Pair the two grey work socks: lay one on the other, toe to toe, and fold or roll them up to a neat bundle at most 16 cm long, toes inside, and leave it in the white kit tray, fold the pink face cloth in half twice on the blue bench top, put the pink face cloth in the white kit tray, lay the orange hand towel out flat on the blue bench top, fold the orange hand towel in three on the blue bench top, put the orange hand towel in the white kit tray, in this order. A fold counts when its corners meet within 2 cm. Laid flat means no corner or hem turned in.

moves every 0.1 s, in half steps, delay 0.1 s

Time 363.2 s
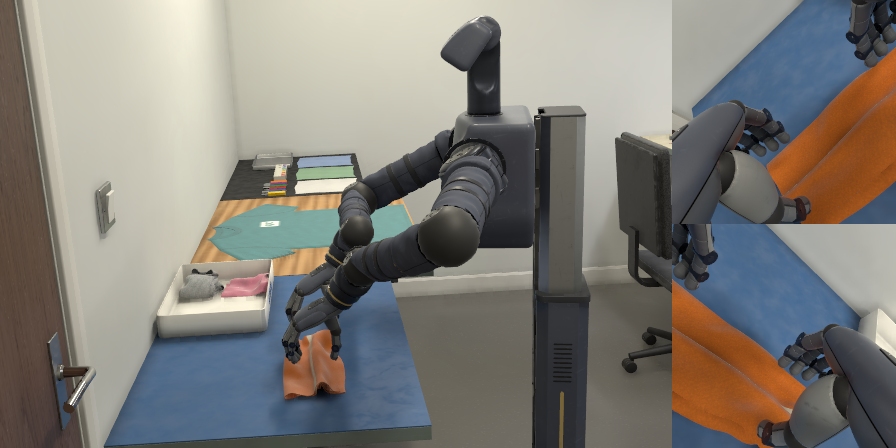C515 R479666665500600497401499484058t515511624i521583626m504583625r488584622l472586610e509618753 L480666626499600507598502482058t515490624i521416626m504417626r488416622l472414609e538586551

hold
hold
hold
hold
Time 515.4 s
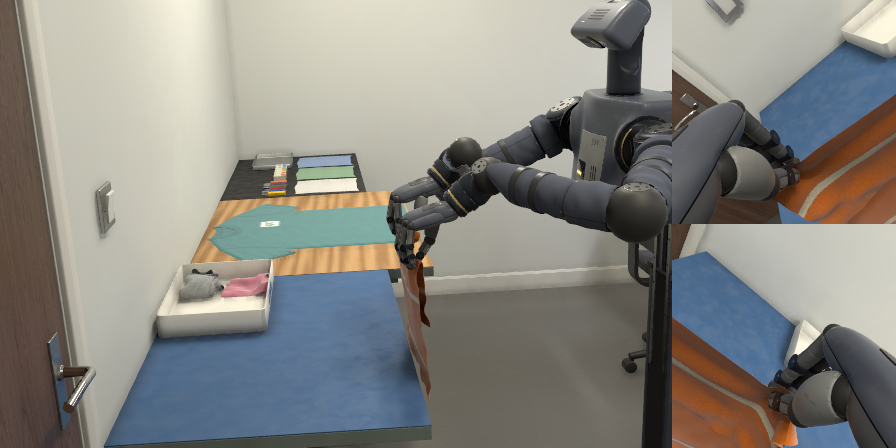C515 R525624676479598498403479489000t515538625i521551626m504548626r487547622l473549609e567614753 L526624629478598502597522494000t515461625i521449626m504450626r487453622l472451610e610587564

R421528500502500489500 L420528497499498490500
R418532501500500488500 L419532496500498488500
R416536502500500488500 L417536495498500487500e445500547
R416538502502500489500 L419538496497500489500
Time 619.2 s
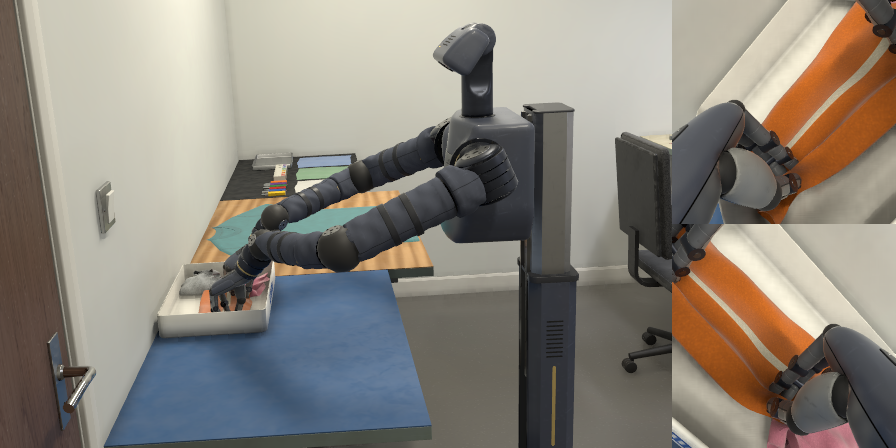C515 R427682756498600500403498477002t515533625i520549625m504551626r487547621l473549609e512619814 L425682715497600499597502474001t515466625i520450625m503451625r487452622l472451609e495620644

hold
Rm501494497
hold
L498514499
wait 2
R497496501 L497500498
R495482501 L494484499
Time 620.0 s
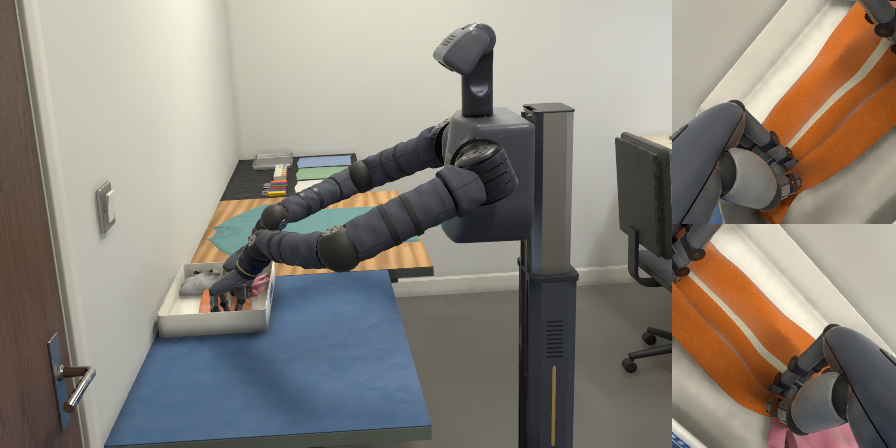C515 R427682757498600500403498477002t515533625i521548625m504551626r487547621l473549609e512619814 L425682715497600499597502474001t515466625i520450625m503451625r487452622l472451609e495620644

R493470500 L491472499
R496462500 L494464499
R496462500498500499500 L496464500
R495466501 L496468500498500499500
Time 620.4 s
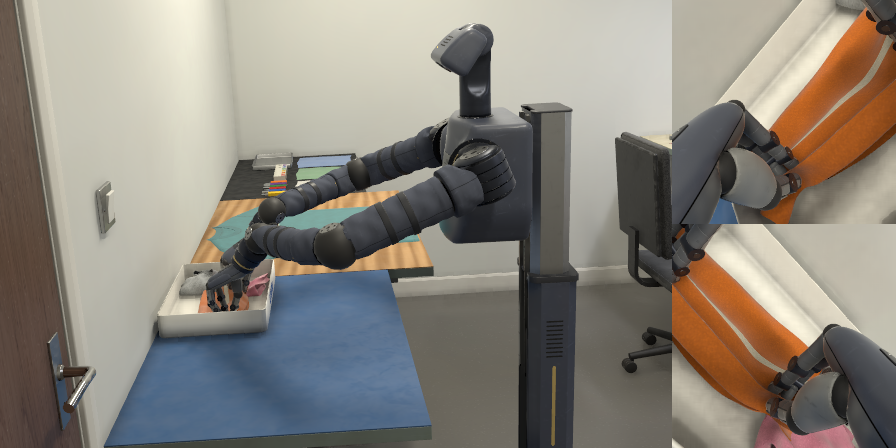C515 R426675757498600500403498477002t515533625i521549625m504551625r487547621l473549609e511616815 L423676715498600499597502475001t515466625i520450625m503451625r487453622l472451609e494617643

R496482500501500498500 L496482500
R498496499
hold
hold
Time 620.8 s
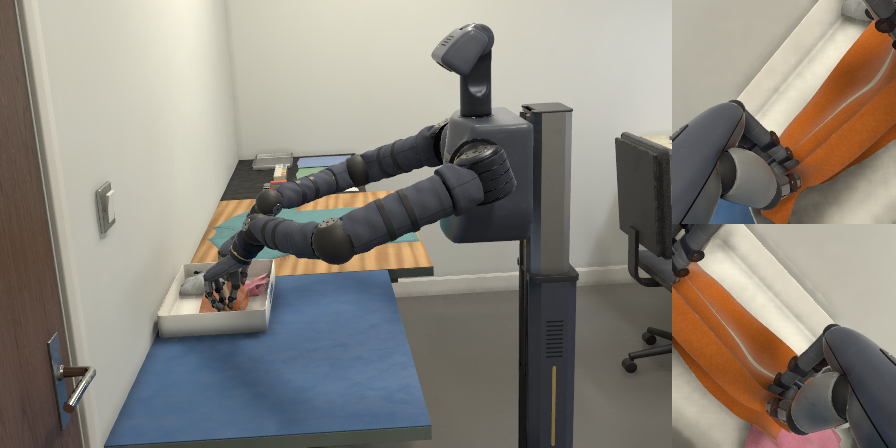C515 R425672757499600500403499477002t515533625i521549625m504551625r487547621l473549609e510615815 L423673715498600498597501474001t515466625i520450625m503451625r487453622l472451609e493616643

L502498501
hold
L500500500
hold
R500492500 L500494500
R495474501499500502500 L497474501502500501500
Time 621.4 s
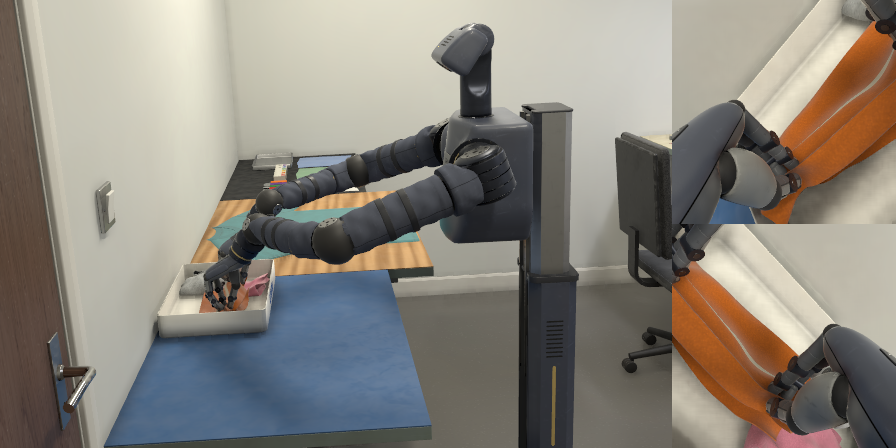C515 R425672757499600500403499477002t515533625i521549625m504551625r487547621l473549609e510615815 L423672715498600498597501475001t515466625i520450625m503451625r487453622l472451609e493615643

R490456501 L494454499503500502500
R488444500501500503500 L492444498e491468492
R487440502500500504500 L491438499502500501500
R487438502e492472502 L492436502502500504500
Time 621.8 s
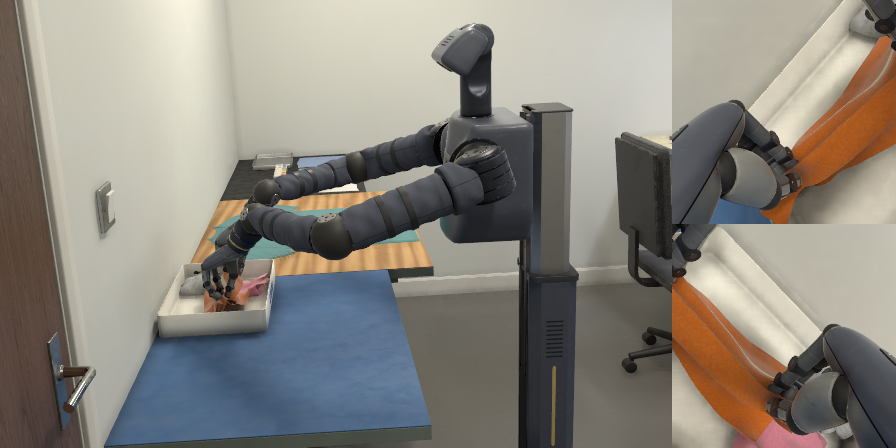C515 R423661757497600499403497477002t515533625i521549625m504551625r487547621l473549609e509611816 L421662715497600500597503475001t515466625i520450626m503451625r487453622l472451609e492610642

R488438500499500502500e492468502 L495436501502500504500
R493436500500498504500 L496432500
R498432499 L502430497501500503500
R506424497498498503500 L512424495502500504500
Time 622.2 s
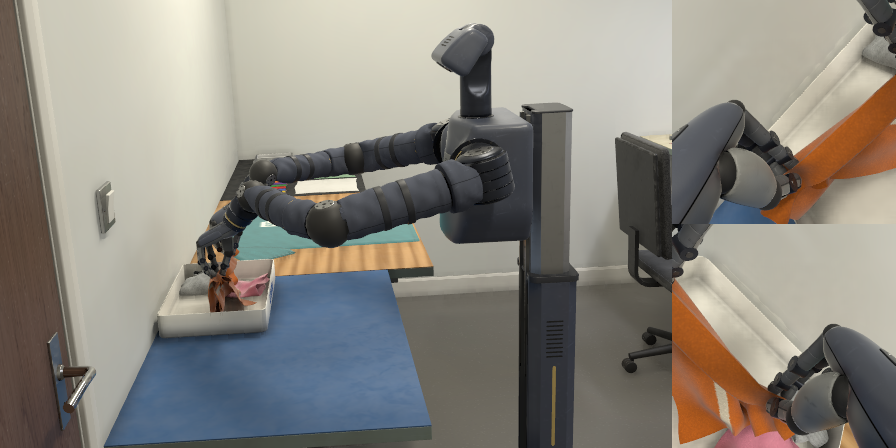C515 R421648757494600499403494476002t515533625i521549625m504551625r487547621l473549609e508604817 L420647715495600501597505475001t515466625i520450626m503451625r487453622l472451609e490603640

R514418496498498503500 L517420494502500504500
R517416494500498504500 L517416494502500504500e497460485
R516420493500496504500 L517420494500500504500e498460487
R512434495 L517434494501500503500e499468490
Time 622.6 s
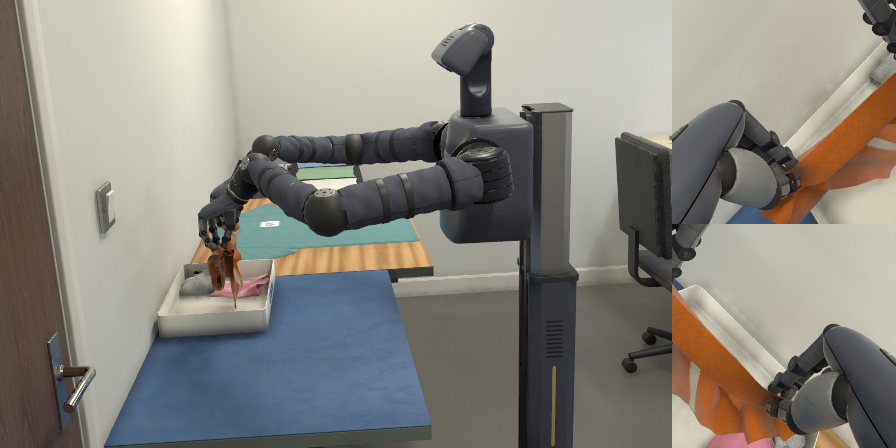C515 R423630756491600498404491475002t515533625i521549625m504551625r487547621l473549609e508598819 L423630714491600503596509475001t515466625i520450626m503451625r487453622l472451609e490595636

R508452498499498502500 L514452496502500501500e500478493
R505476499 L505474499e500486496
R503494499
hold
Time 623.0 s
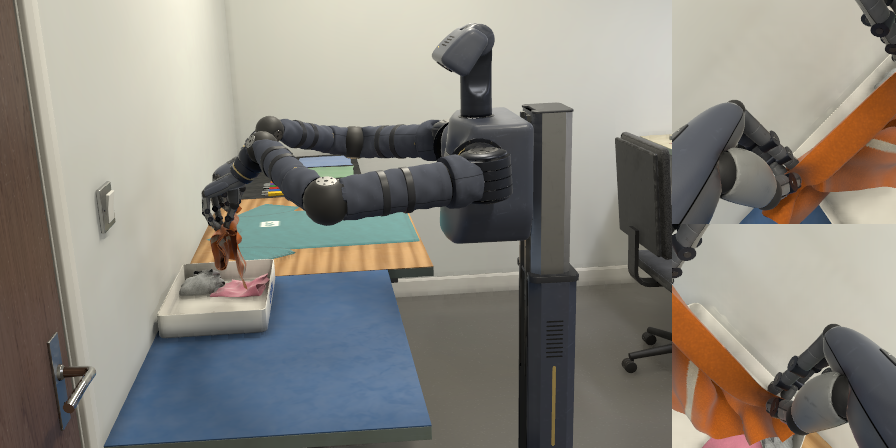C515 R425621755490599497404489474001t515533625i521549625m504551625r487547621l473549609e508595819 L425621714490599504596510475001t515466625i520450626m503451625r487453622l472451609e490592635

hold
hold
L501500498
hold
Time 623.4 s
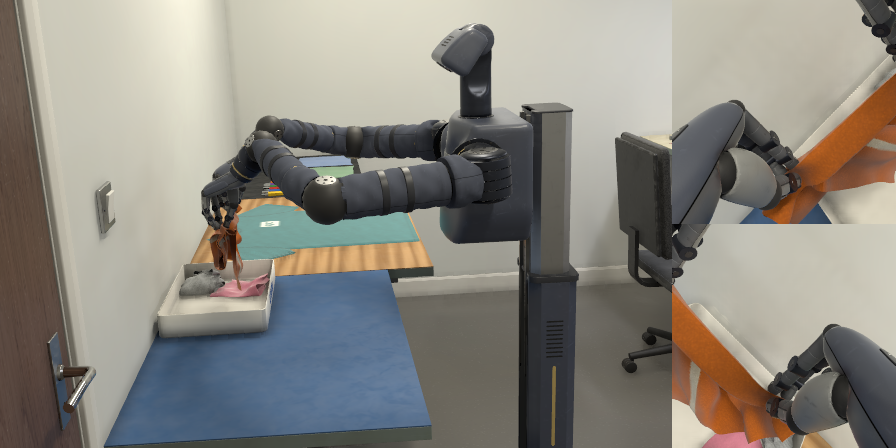C515 R425621755490599497404489474001t515533625i521549625m504551625r487547621l473549609e508595819 L425621714490599503596510475001t515466625i520450626m503451625r487453622l472451609e490592635

R500498500
R500490500e500486500 L500490500e500490500
R500474500e502470501 L500474500e500476500
R502460501e502456501 L502458501499500502500e500460500
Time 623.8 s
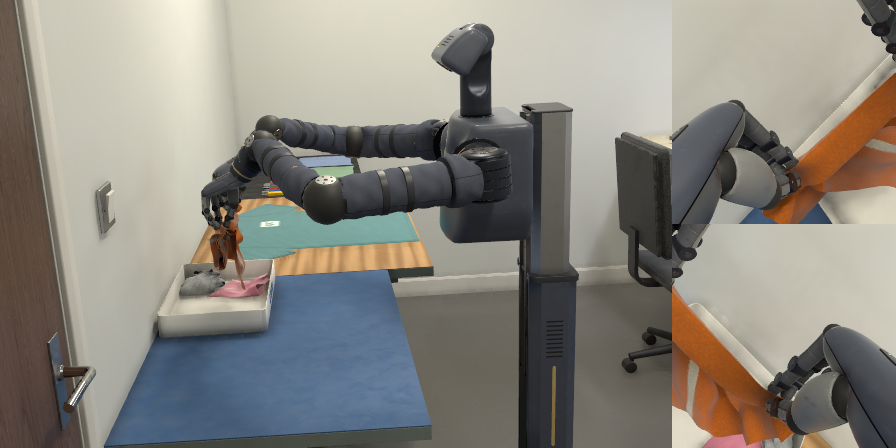C515 R425619755490599497404490474001t515533625i521549625m504551625r487547621l473549609e508592819 L425619714490599503596510475001t515466625i520450626m503451625r487453622l472451609e490590635

R502450501e500450500 L503450499e500450500
R500444500e498450499 L501444498e500448500
R500446500t502521493e498452499 L500446500e500450500
R500456500e500458500 L500454500e500458500
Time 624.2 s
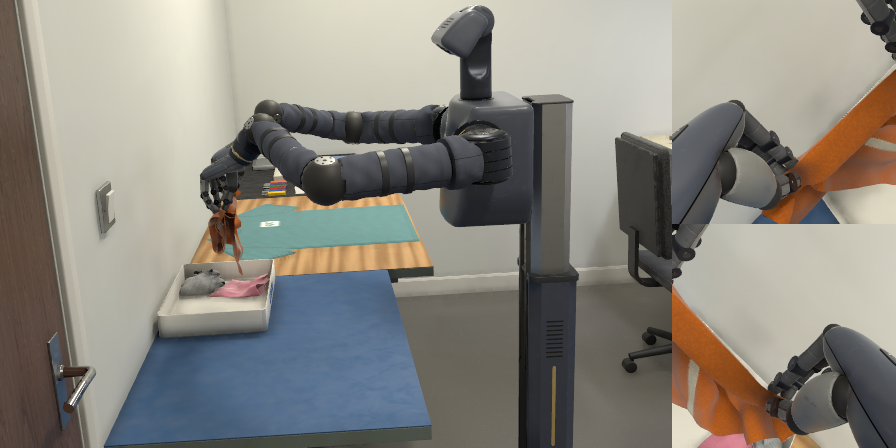C515 R425608756490599497404489474001t515533625i521549625m504551625r487547621l473549609e508581819 L425608714490599503596511475001t515466625i520450626m503451625r487453622l472451609e490578635

R500466500e502462501 L500466500e500464500
R500480500e502472501 L500480500e501474498
Le500490500
hold
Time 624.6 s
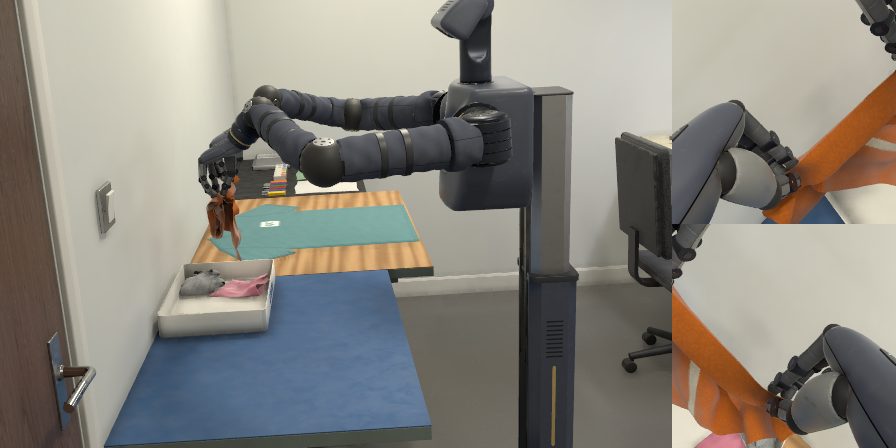C515 R425602756490599497404489474001t515533625i521549625m504551625r487547621l473549609e508575819 L425602714490599503596511475001t515466625i520450626m503451625r487453622l472451609e490573635

R500500500
hold
hold
hold
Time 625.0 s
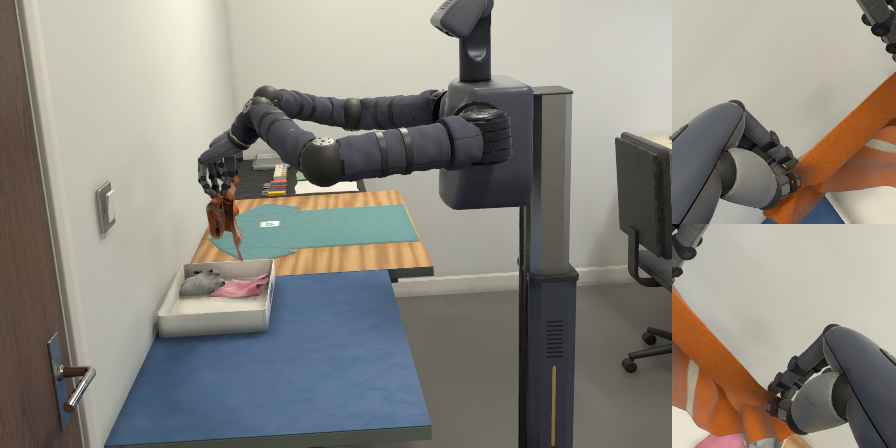C515 R425602756490599497404490474001t515533625i521549625m504551625r487547621l473549609e508576819 L425602714490599503596511475001t515466625i520450626m503451625r487453622l472451609e490573635

hold
L500500500
hold
hold
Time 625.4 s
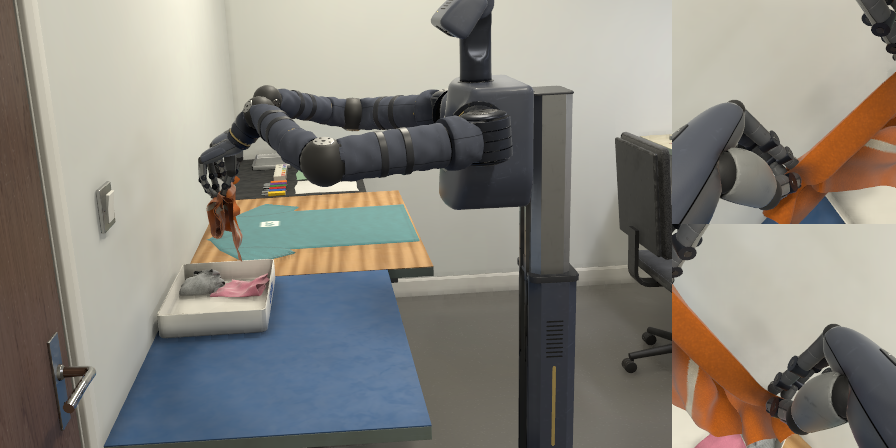C515 R425602756490599497404489474001t515533625i521549625m504551625r487547621l473549609e508576819 L425602714490599503596511475001t515466625i520450626m503451625r487453622l472451609e490573635

hold
hold
hold
hold
hold
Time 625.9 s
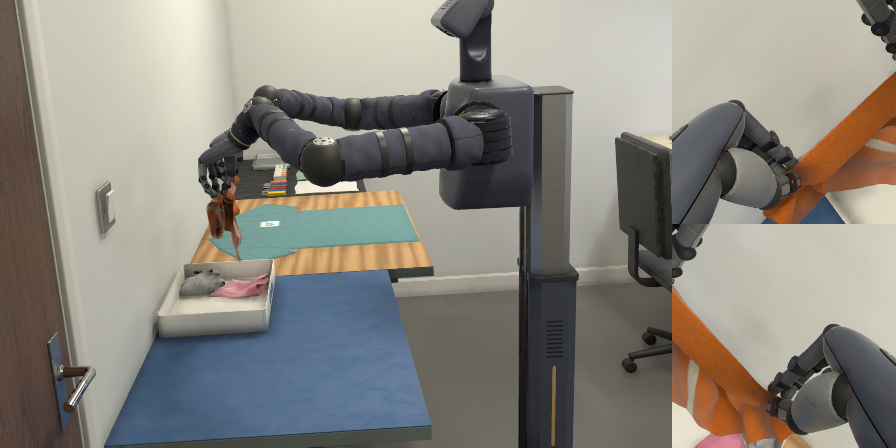C515 R425602756490599497404489474001t515533625i521549625m504551625r487547621l473549609e508576819 L425602714490599503596511475001t515466625i520450626m503451625r487453622l472451609e490573635

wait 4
R516500481 L516500481501498498500
R531500463501498498500 L534500462
R541498445 L547500447499496497500
R549498436502496497500 L555500437498496496500
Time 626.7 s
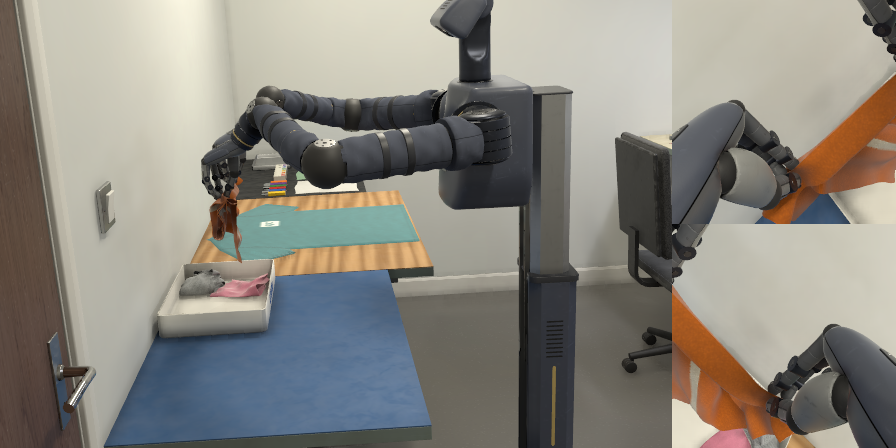C515 R429602751491600497404490473001t515533625i521549625m504551625r487547621l473549609e507576818 L430602709490599503597510476001t515466625i520450626m503451625r487453622l472451609e493574627

R550500434502496497500 L556500436498496496500e526500436
R548500438502498497500 L554502439499496495500e529494434
R550502439500496496500e482494475 L556502440499496495500e533498436
R551504440500496496500e484494477 L556504440499496495500
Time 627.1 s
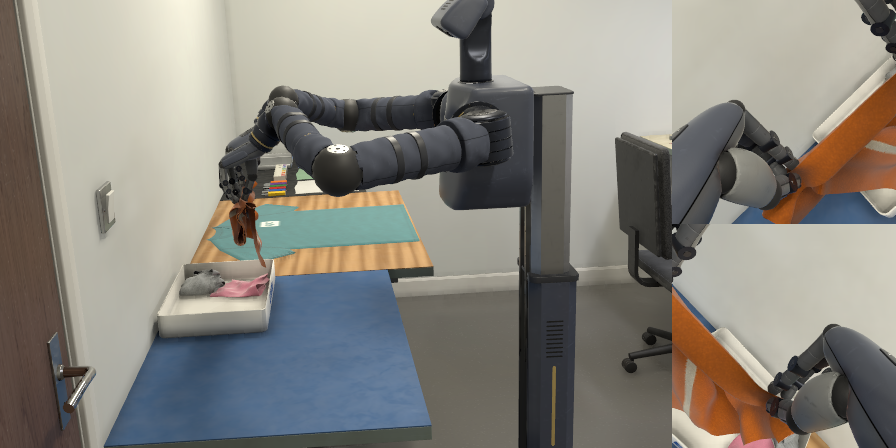C515 R440602736493600498405493471001t515533625i521549625m504551625r487547621l473549609e504575813 L442602695493600502598507479001t515466625i520450626m503451625r487453622l472451609e499574613

R550506441502496497500e484496477 L556508445499496495500
R550512446503496495500 L556512447499496495500
R547514451501496494500 L553514452499496495500
R545516455 L551516456499496495500
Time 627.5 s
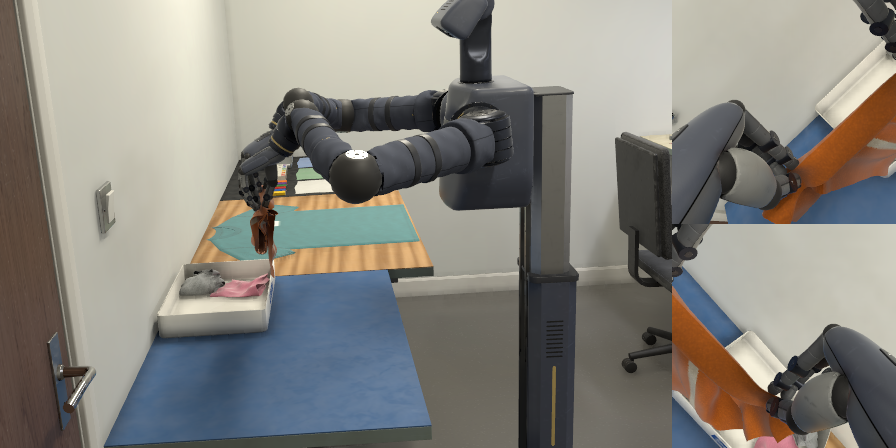C515 R451604724496600499405496468001t515533625i521549625m504551625r487547621l473549609e500575807 L455604682496600501598504483001t515466625i520450626m503451625r487453622l472451609e507576601

R546520457500498496500 L550520458499496495500
R546520457503496495500 L551520460499498495500
R546522457503496495500 L552520459500498493500
R546522457501496494500 L552520459500496493500
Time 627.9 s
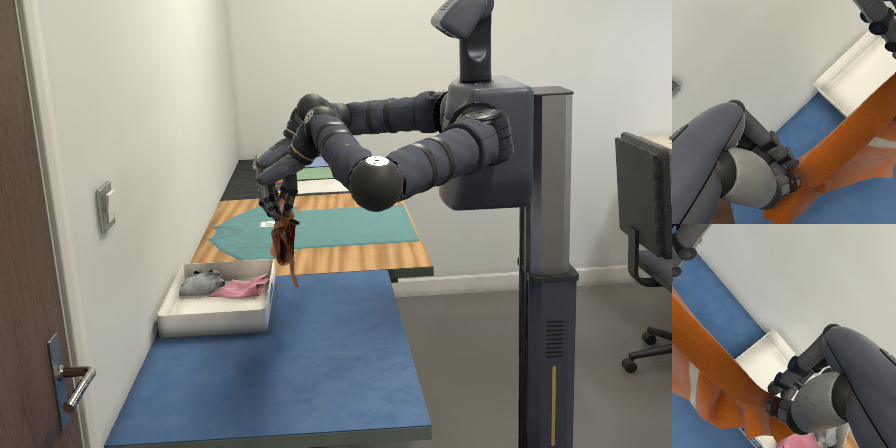C515 R461608714499600500406499465001t515533625i521549625m504551625r487547621l473549609e497577801 L466609673499600500599501485001t515466625i520450626m503451625r487453622l472451609e517577592

R548522458501496494500 L552520459499496495500
R548520458503496495500 L551522460499496495500e552494459
R548520458502496497500 L551522460499496495500
R546520457500496496500e488504461 L552520459499496495500
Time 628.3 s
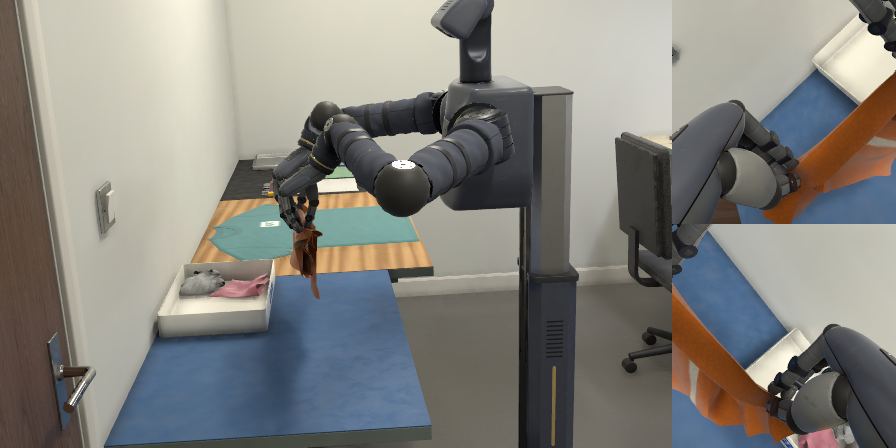C515 R472613705503600502407504463001t515533625i521549625m504551625r487547621l473549609e494580792 L478613664503600500599497488000t515466625i520450626m503451625r487453622l472451609e528577584

R542520460500496496500 L547518463499498495500
R535516467502496497500 L540516468500498496500
R522510483 L523510481
L507502495499500497500
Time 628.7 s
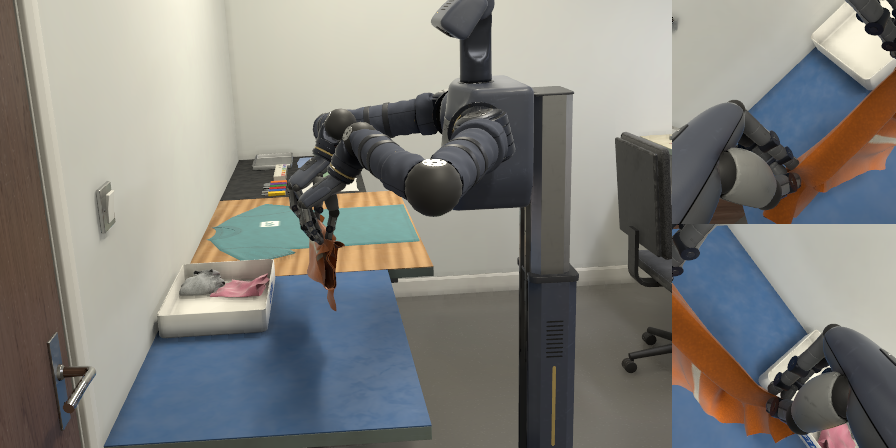C515 R481617697506600503408506460001t515533625i521549625m504551625r487547621l473549609e492581785 L488617656506600500599494490000t514466625i520450626m503451625r487453622l472451609e539576578

hold
hold
hold
hold
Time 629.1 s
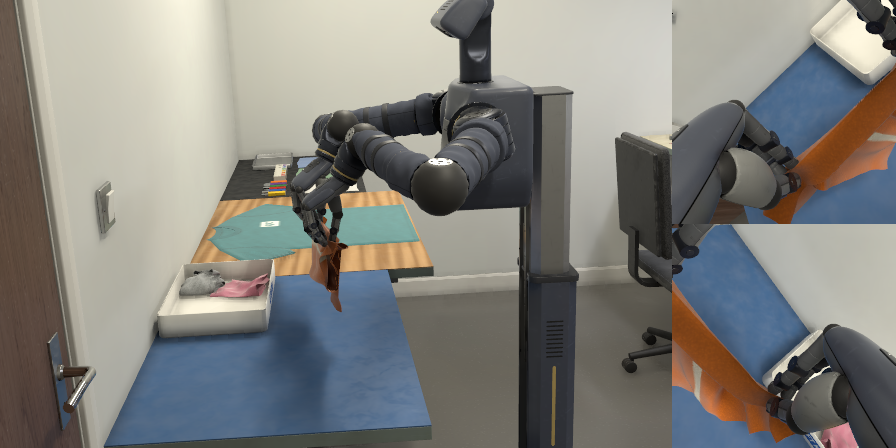C515 R481617697506600503408507460001t515533625i521549625m504551625r487547621l473549609e492581785 L488617656507600499599493490000t515466625i520450626m503451625r487453622l472451609e538576578

R501498498
R501498498
L500500500
hold
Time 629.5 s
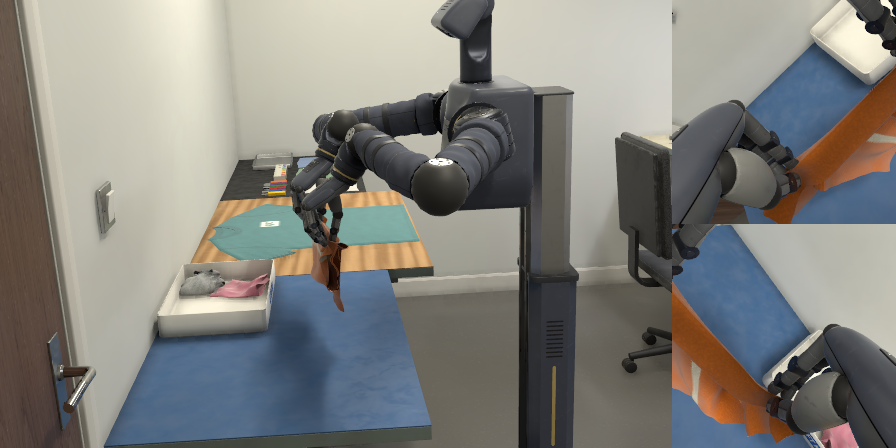C515 R481617697506600503408507460001t515533625i521549625m504551625r487547621l473549609e492581785 L488617656507600499599493490000t515466625i520450626m503451625r487453622l472451609e538576578

hold
hold
hold
hold
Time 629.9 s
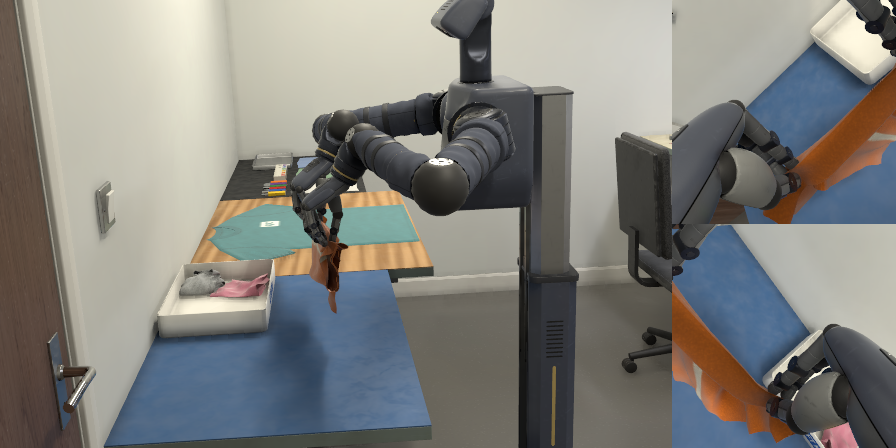C515 R481617697506600503408507460001t515533625i521549625m504551625r487547621l473549609e492581785 L488617656507600499599493490000t515466625i520450626m503451625r487453622l472451609e539576578

hold
hold
R501520498 L501520498
R501542498 L502540497500498500500
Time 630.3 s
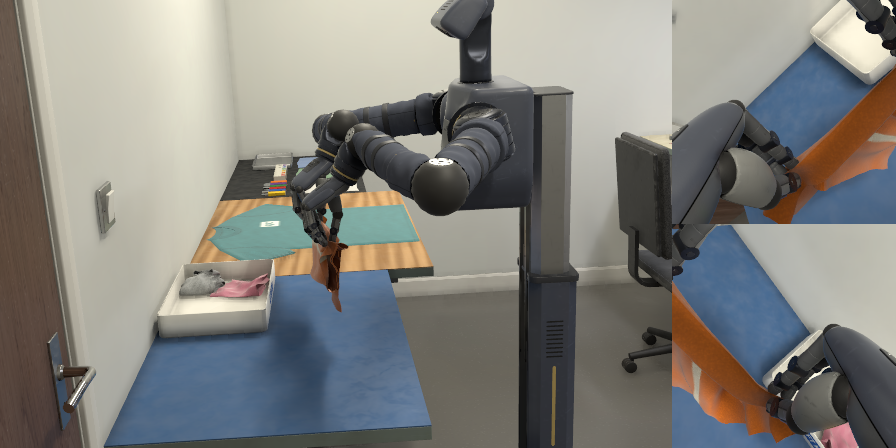C515 R481618697506600503408506460001t515533625i521549625m504551625r487547621l473549609e492582785 L488618656507600499599493490000t515466625i520450626m503451625r487453622l472451609e539576578

R501550498 L502550497
R499552497498498499500 L501552498
R499552497 L502552497499498502500
R499552495500498500500 L501550494
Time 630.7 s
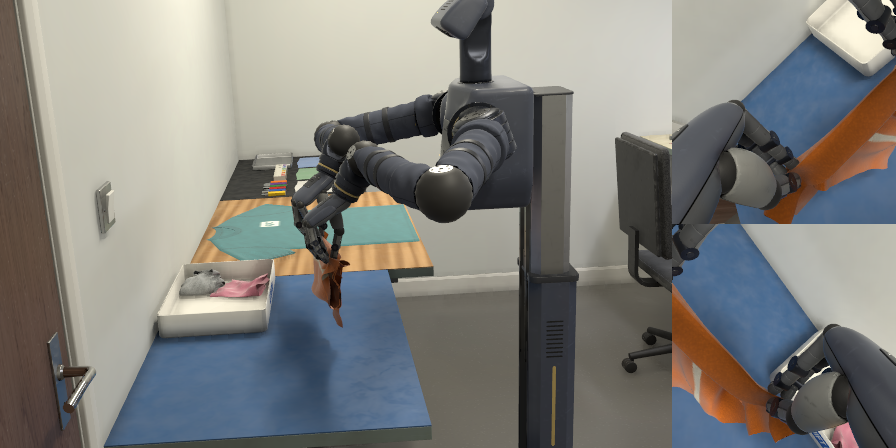C515 R481629696507600503409507459001t515533625i521549625m504551625r487547621l473549609e494589786 L488629655507600499599493491000t514466625i520450626m503451625r487453622l472451609e541580578

R491552483500498500500 L496550484499496502500
R486552469500496500500e500518477 L490552469
R479550457499494502500 L485550459502494501500
R474546453499494502500 L483548453502492501500
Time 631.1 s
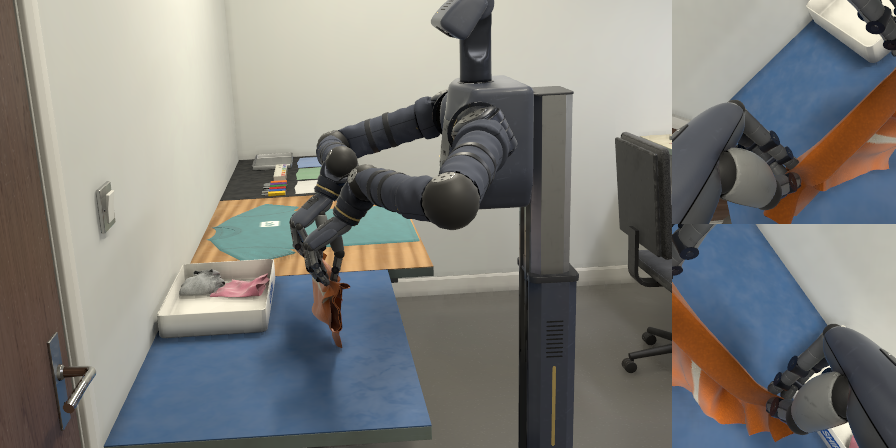C515 R479640691506600503410507457001t515533625i521549625m504551625r487547621l473549609e494594781 L487640651507600499600493494000t514466625i520450626m503451625r487453622l472451609e545582576

R473548452499494502500 L482548452501494503500
R473548452499494502500 L482548452499494502500
R473548452499494502500 L482548455499494502500
R473550454499494502500 L481548457501494503500
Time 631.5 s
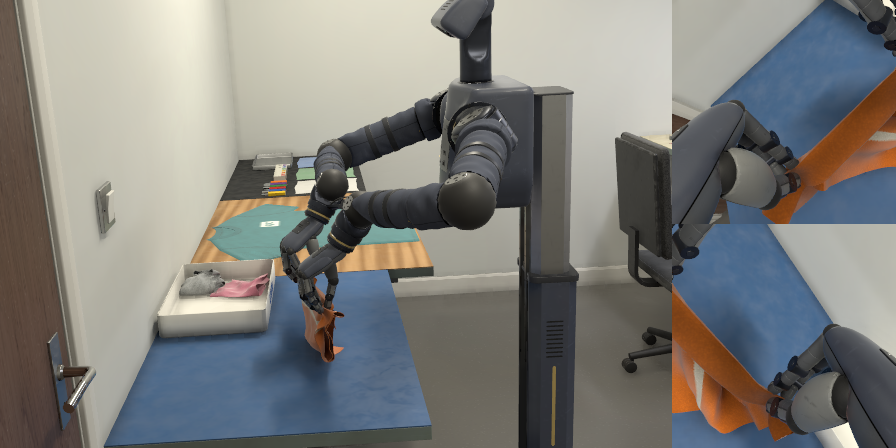C515 R473650682506600503412506454001t515533625i521549625m504551625r487547621l473549609e494597773 L483650641506600500600494498000t514465625i520450626m503451625r487453622l472451609e549582575

R472550456499494502500 L480550458501494503500
R471550458499496502500e507514456 L478550462500496500500
R470548459499496502500e512520456 L477550464500496500500
R471548462e522538455 L476550463500496500500
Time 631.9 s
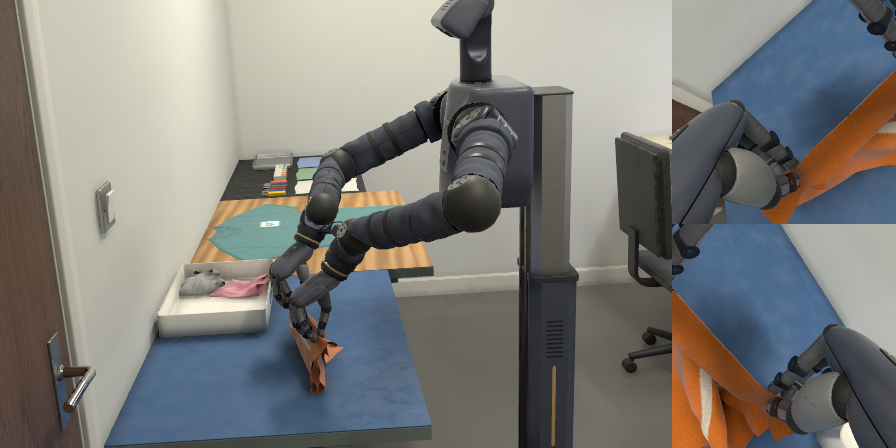C515 R466662671505600503414506450001t515533625i521549625m504551625r487547621l473549609e497603760 L478662631505600500600495502000t514465625i520450626m503451625r487453622l472451609e551584575

R471550462497496501500e522536450 L476548463500496500500
R472548461 L476546465499496502500
R475540464499498502500 L480542467499496502500
R479530469500496500500 L483532469
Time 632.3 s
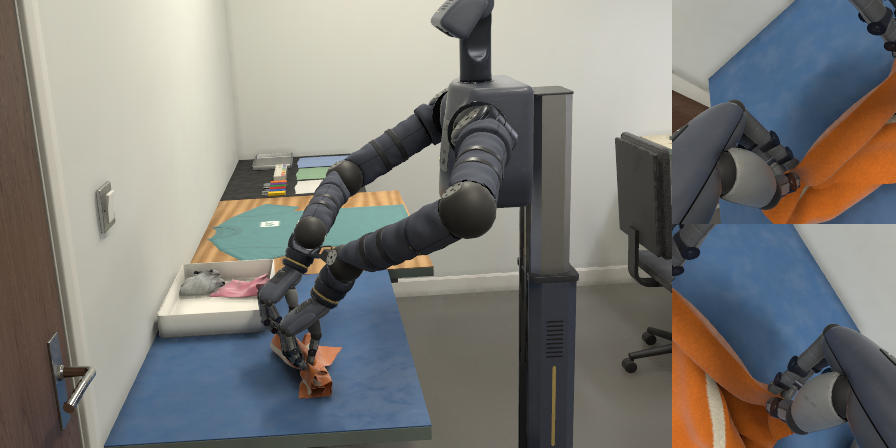C515 R460673662505600503415506447001t515533625i521549625m504551625r487547621l473549609e501608749 L473673623505600500600495505000t514465625i520450626m503451625r487453622l472451609e549587577

R480522470 L484524472500498500500
R481514473499498502500 L485520475500496500500
R489506484 L491512483
hold
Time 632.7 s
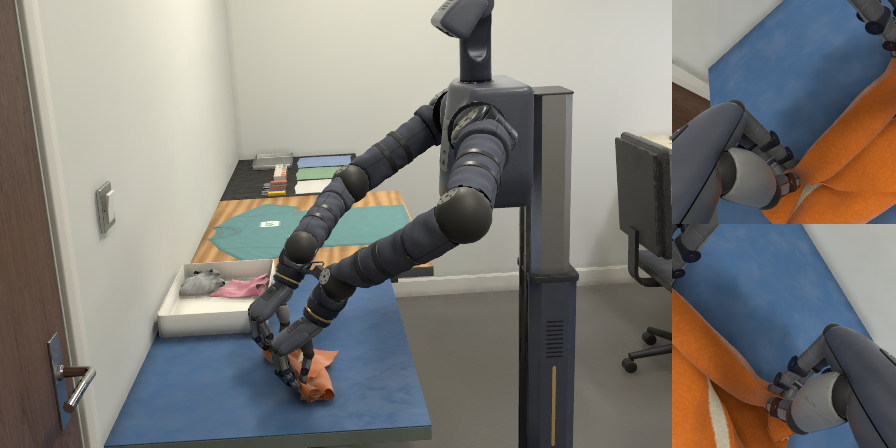C515 R456678656505600503417506445001t515533625i521549625m504551625r487547621l473549609e504608741 L469679617505600501600495508000t514465625i520450626m503451625r487453622l472451609e548588577

hold
hold
hold
hold
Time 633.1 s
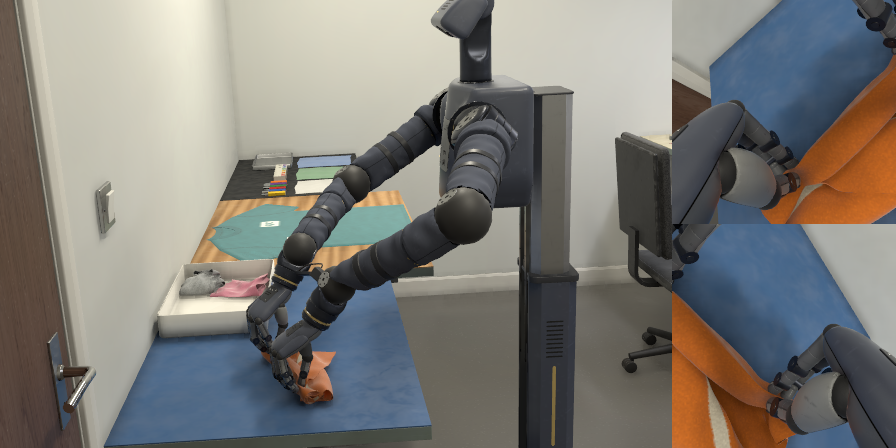C515 R456677656504600503416505445001t515533625i521549625m504551625r487547621l473549609e504608741 L469679617505600500600495508000t514465625i520450626m503451625r487453622l472451609e548588577

R500502500 L499500502
hold
hold
hold
